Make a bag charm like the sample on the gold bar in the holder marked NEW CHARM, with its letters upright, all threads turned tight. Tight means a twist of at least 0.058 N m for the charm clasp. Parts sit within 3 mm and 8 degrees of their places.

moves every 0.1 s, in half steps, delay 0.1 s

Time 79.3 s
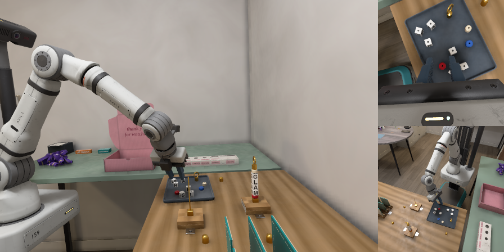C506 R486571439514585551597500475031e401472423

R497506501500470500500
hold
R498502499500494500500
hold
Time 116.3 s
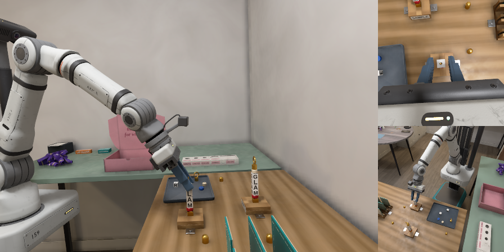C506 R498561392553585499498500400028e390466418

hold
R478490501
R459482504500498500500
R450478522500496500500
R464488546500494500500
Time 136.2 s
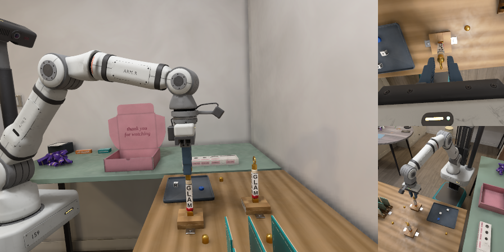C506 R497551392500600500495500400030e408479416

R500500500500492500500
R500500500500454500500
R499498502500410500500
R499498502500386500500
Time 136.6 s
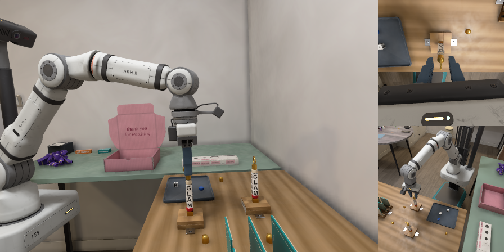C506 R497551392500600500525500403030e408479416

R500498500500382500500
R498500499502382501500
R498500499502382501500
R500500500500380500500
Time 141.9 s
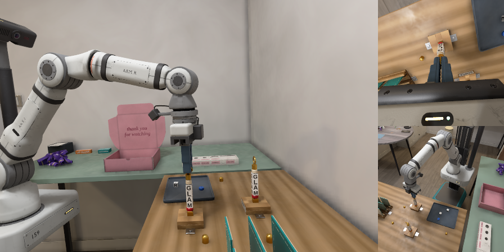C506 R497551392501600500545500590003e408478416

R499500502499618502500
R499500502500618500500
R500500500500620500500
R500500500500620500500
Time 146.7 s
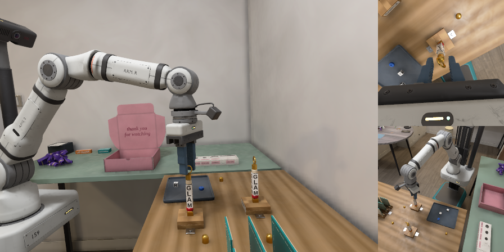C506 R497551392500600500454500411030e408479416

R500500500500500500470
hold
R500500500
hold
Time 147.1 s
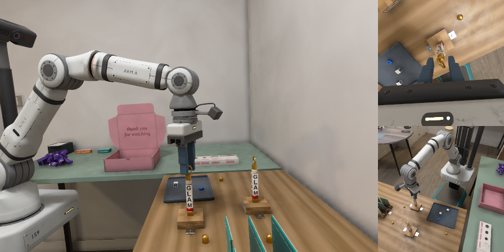C506 R497551392500600500455500411019e408479416

hold
hold
hold
hold
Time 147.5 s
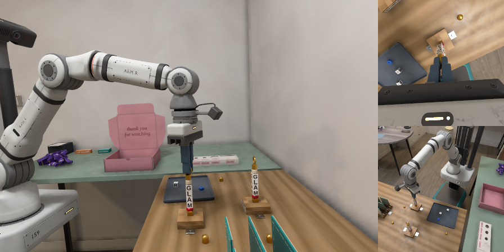C506 R497551392500600500455500411003e408479416

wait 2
R500500500500546500500
R500500500500594500500
R498500499498618499500
R500500500498618499500
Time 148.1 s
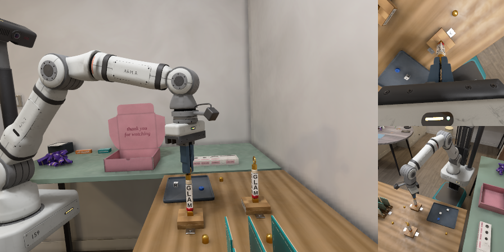C506 R497551392500600500423500436003e408479416

R500500500498618499500
R500500500499620502500
R498500499497620501500
R498500499498618499500
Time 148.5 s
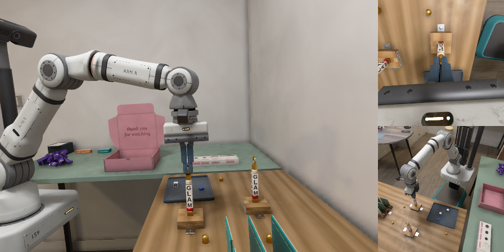C506 R497551392500600500401500515003e408479416

R498500499498618499500
R500500500499620502500
R500500500499620502500
R498500499499618502500
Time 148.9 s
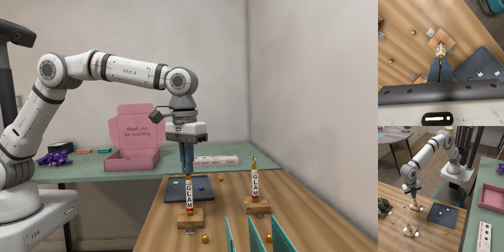C506 R497551392500600500445500583003e408479416

R498500499500618500500
R498500499499620502500
R500500500499620502500
R499500502499620502500
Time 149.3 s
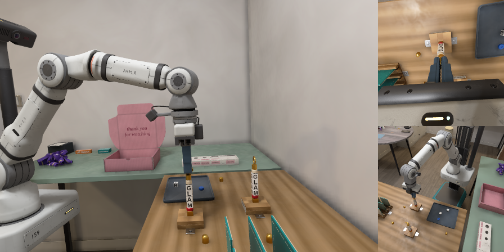C506 R497551392500600500525500597003e408479416

R497500501500618500500
R498500499500618500500
R498500499500620500500
R500500500500620500500
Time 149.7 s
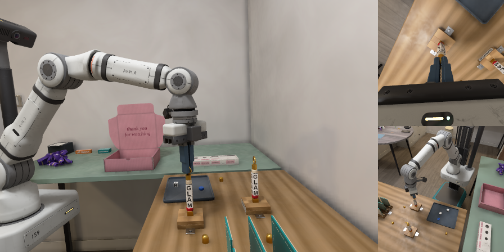C506 R497551392500600500588500547003e408478416

R500498500500620500500
R500498500500618500500
R500500500500618500500
R500500500498618499500
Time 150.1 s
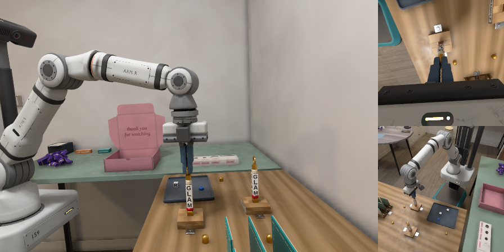C506 R497551392500600500594500465003e408479416

R500500500498620499500
R500498500500620500500
R500498500500620500500
R500498500500612500527
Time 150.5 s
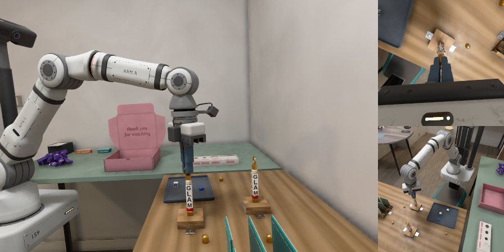C506 R497551392500600500537500407003e408479416

R500498500498572499500
R500500500500530500500
hold
hold
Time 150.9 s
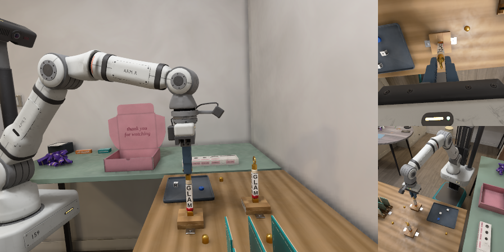C506 R497551392500600500494500400024e408479416

hold
R497498501500492500500
R500498500500452500500
R500498500500410500500
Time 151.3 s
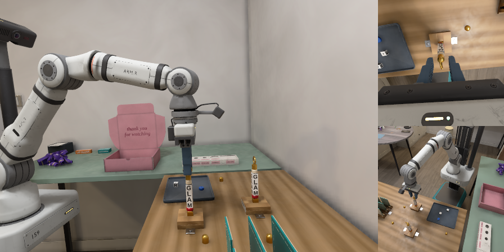C506 R497551392500600500499500400030e408479416

R500500500500386500500
R500500500500382500500
R500500500500380500500
R500500500500380500500
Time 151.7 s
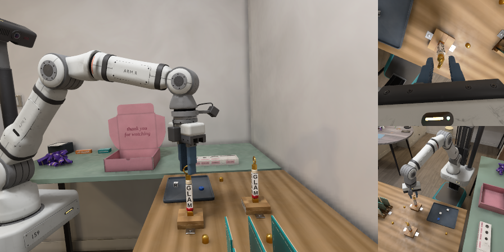C506 R497551392500600500570500429030e408479416

R498500499502382501500
R498498499502382501500
R500500500500382500500
R499500502500380500500
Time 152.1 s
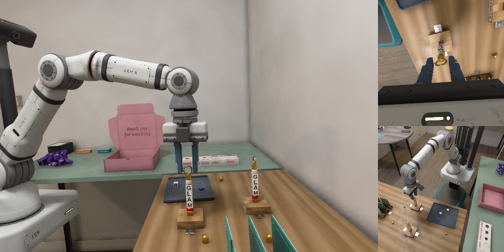C506 R497551392500600500600500504030e408479416

R499498502500380500500
R500498500502380501500
R500500500502382501500
R500500500500382500500
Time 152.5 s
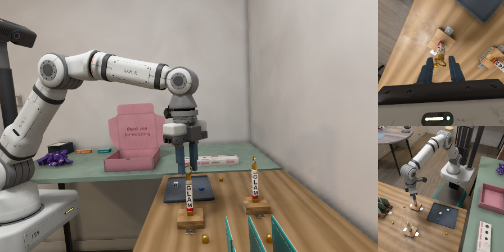C506 R497551392500600500563500577030e408479416

R500500500500382500500
R498498499500380500500
R500500500502380501500
R500500500500380500500
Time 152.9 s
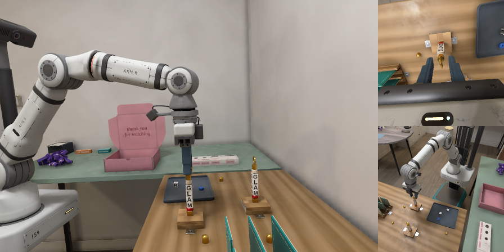C506 R497551392500600500485500599030e408479416

R500500500500382500500
R500500500500382500500
R498500499500382500500
R500500500500380500500
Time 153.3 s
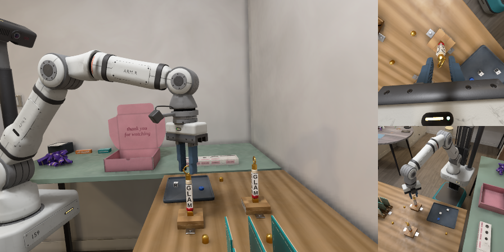C506 R497551392500600500417500555030e408479416

R499498502500380500500
R500498500502380501500
R500500500502382501500
R500500500500382500500
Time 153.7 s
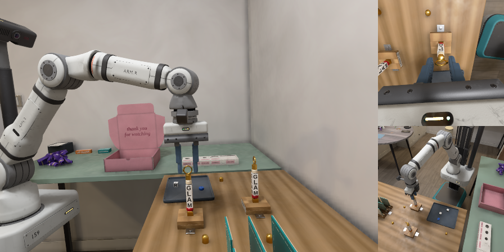C506 R497551392500600500403500475030e408479416

R500500500500382500500
R500498500500388500500
R498500499500426500500
hold
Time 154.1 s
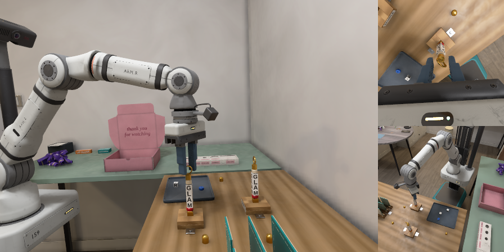C506 R497551392500600500450500414030e408479416

hold
R500500500500500500470
hold
R500498500
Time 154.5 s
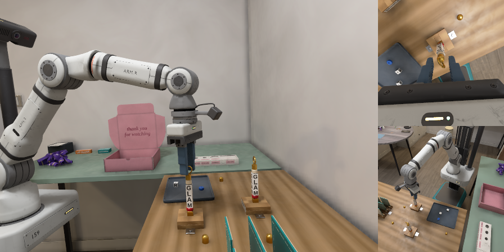C506 R497551392500600499455500411027e408478416

hold
hold
hold
hold
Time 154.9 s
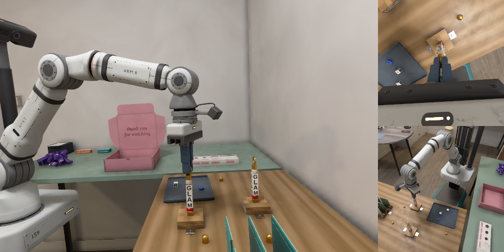C506 R497551392500600500455500411003e408478416

hold
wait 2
R500500500500546500500
R500500500500594500500
R500500500500618500500
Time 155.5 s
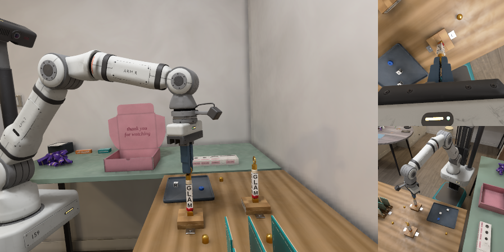C506 R497551392500600500438500422003e408479416

R500500500500618500500
R500500500498618499500
R500500500498620499500
R498500499500620500500
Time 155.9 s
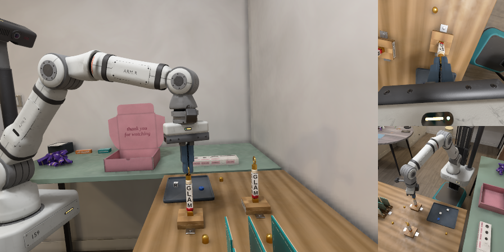C506 R497551392500600500400500493003e408478416

R498500499500620500500
R498500499499618502500
R500500500499618502500
R500500500499618502500
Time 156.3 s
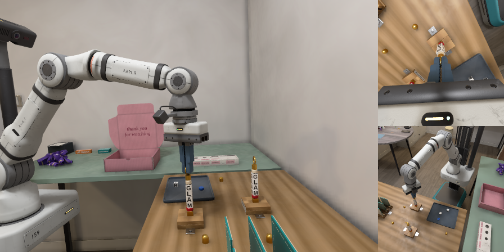C506 R497551392500600500428500570003e408478416

R498500499499620502500
R498500499497620501500
R498500499499620502500
R498500499500618500500
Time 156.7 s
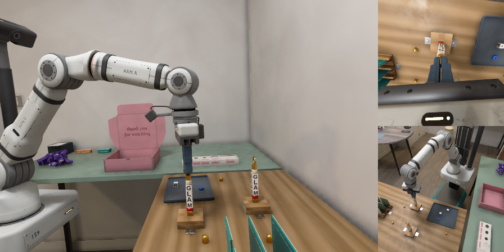C506 R497551392500600500504500600003e408478416

R500500500500618500500
R499500502499620502500
R499500502499620502500
R500500500500618500500
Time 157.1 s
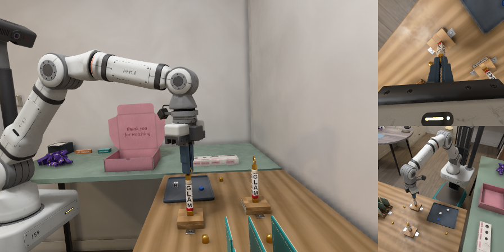C506 R497551392500600500577500564003e408479416

R498500499500618500500
R500500500500620500500
R500500500500620500500
R500500500498620499500
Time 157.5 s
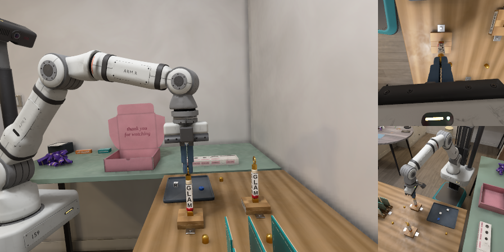C506 R497551392500600500599500485003e408479416

R500500500498618499500
R500500500498618499500
R500500500500620500500
R498500499500620500500
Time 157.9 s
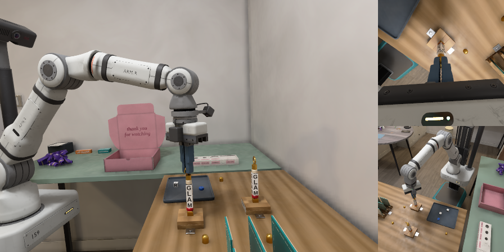C506 R497551392500600500556500417003e408479416

R498500499500612500500
R500500500500572500500
R500500500499530502527
hold
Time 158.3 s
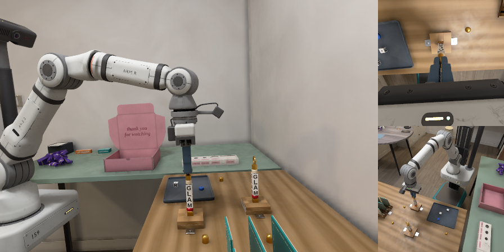C506 R497551392500600500495500400003e408479416

hold
hold
hold
hold
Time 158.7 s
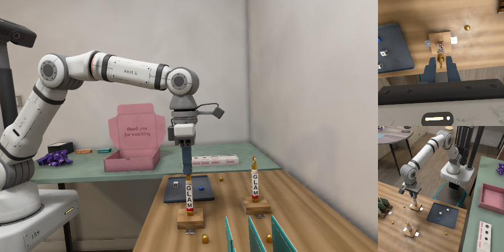C506 R497551392500600500495500400029e408479416

R500500500500492500500
R500500500500454500500
R500502500500412500500
R500504500501388498500
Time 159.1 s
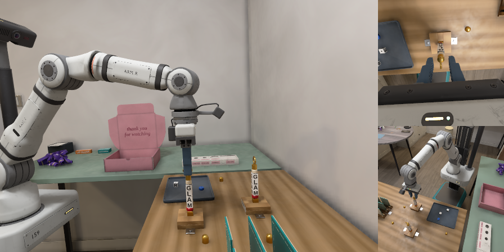C506 R497551392500600500515500401030e408479416

R500504500501382498500
R498504499502382501500
R499504502500382500500
R500504500500382500500
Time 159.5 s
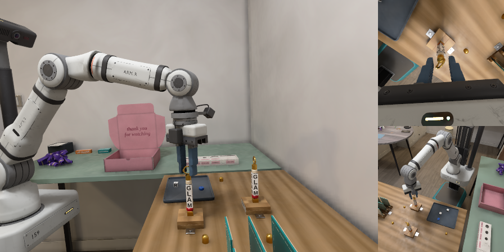C506 R497552392500600500583500444030e408479416

R499502502500382500500
R500502500502382501500
R500504500502382501500
R498504499500382500500
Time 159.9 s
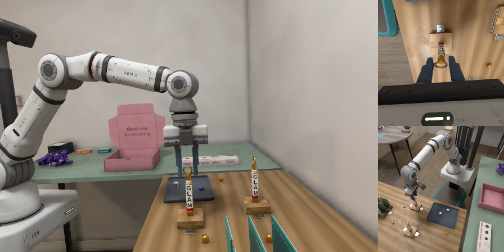C506 R497553392500600500597500523030e408479416

R500504500500382500500
R500504500500382500500
R500504500500382500500
R498504499500382500500
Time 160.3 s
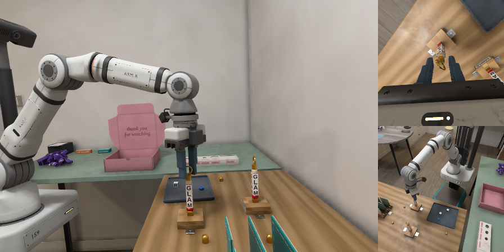C506 R497554392500600500548500587030e408479416

R500504500500390500500
R500504500502428501500
hold
R498498499500496500500
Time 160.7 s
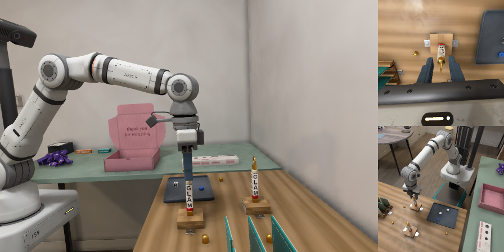C506 R497555392500600500488500599030e409479415

R500498500498500499470
hold
R499500502
hold
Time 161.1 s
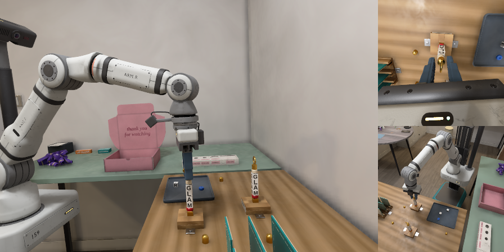C506 R497554392500600500487500599015e408479416

hold
hold
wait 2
R500500500502544501506
R500500500502588501500
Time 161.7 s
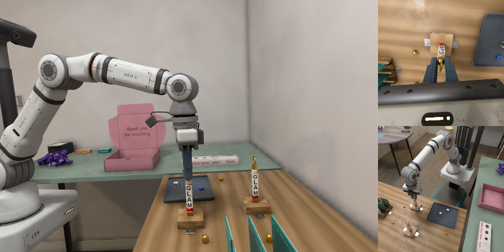C506 R497554392501600500489501599014e408479416

R500500500500610500500
R500500500500612500500
R500500500500612500500
R500500500500612500500
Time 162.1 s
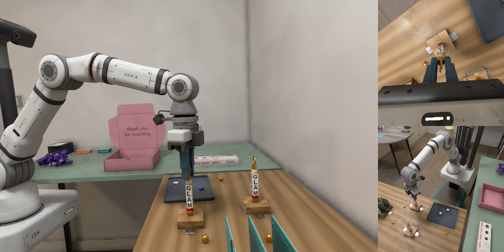C506 R497554392500600500561500579014e409479416

R500500500498612499500
R500500500498612499500
R500500500500612500500
R500500500500606500500
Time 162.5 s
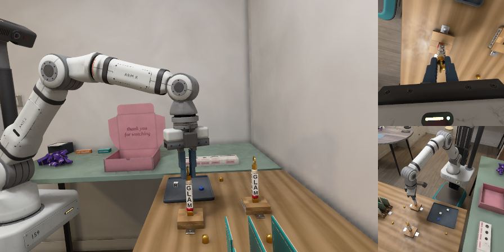C506 R497554392500600500599500513014e408479416

R500500500500570500506
hold
hold
hold
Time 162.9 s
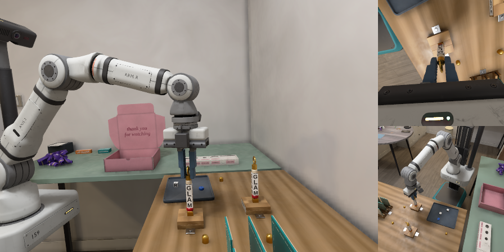C506 R497554392500600500596500473014e409479416

hold
hold
R498500499500500500520
hold
hold
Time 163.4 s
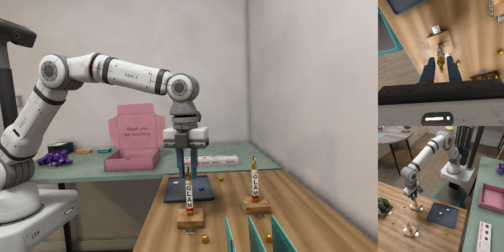C506 R497555392500600500596500473032e408479416

hold
R500490500500500500536
R500472500
R499448502
